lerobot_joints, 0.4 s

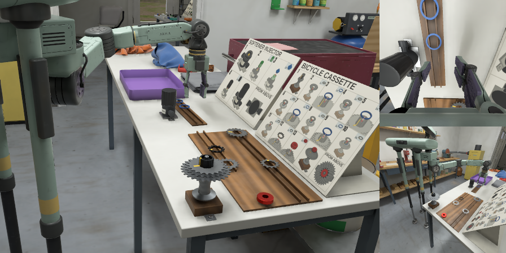R joints -45 97 85 76 -97 -97 86, 821 65 887, -1 -1 -100, 88 -47 -1, 55. Torso joints 619. Base. Camera -237 -908 1322, 68 63 -37, 70 -72 5
{"j1.pos": -45.0, "j2.pos": 97.4, "j3.pos": 84.8, "j4.pos": 76.4, "j5.pos": -96.8, "j6.pos": -97.1, "j7.pos": 85.6, "grip.pos": 46, "t1.pos": 619.0, "forward.pos": 0.0, "left.pos": 0.0, "turn_left.pos": 0.0}

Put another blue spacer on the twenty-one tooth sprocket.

{"j1.pos": -49.3, "j2.pos": 95.9, "j3.pos": 86.1, "j4.pos": 76.6, "j5.pos": -94.6, "j6.pos": -95.3, "j7.pos": 79.7, "grip.pos": 46, "t1.pos": 617.7, "forward.pos": 0.0, "left.pos": -0.1, "turn_left.pos": 0.0}
